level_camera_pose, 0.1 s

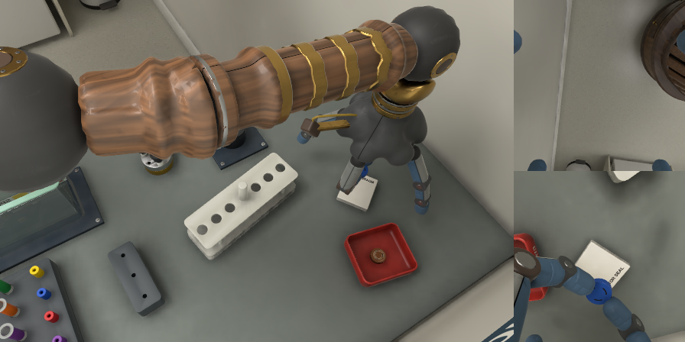R 192 602 355, 0 100 0, 59 1 81, 20, tips 0 -20 163, 116 0 176, 0 19 163, -117 0 177. L -165 579 964, 0 100 -1, -6 -1 -100, 195, tips 0 110 179, 110 0 179, 0 -110 179, -110 0 179. Base. Camera 688, 2 86 50, 100 -2 0
R548651339500600500559501581020t500500500i500500500m500500500r500500500 L459645491500600499494499400195t500500500i500500500m500500500r500500500 B500500500

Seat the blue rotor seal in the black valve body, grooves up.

R540646343500600499537501593005t500505496m500491495 L459645491500600500494500400195
